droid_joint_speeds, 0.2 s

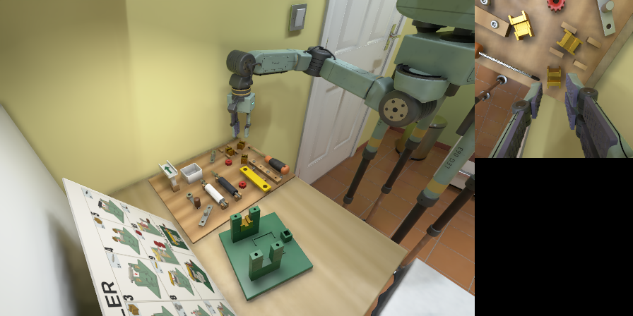R joints 79 97 -81 100 -81 98 -26, 671 -238 82, 0 1 -100, 75 -66 0, 30. Torso joints 588. Base. Camera 895 455 532, -22 -75 -62, -96 29 -1

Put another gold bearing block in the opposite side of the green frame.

[0.01, -0.03, -0.04, 0.02, -0.04, -0.04, 0.00, 0.75, 0.000, 0.000, 0.000, 0.00]
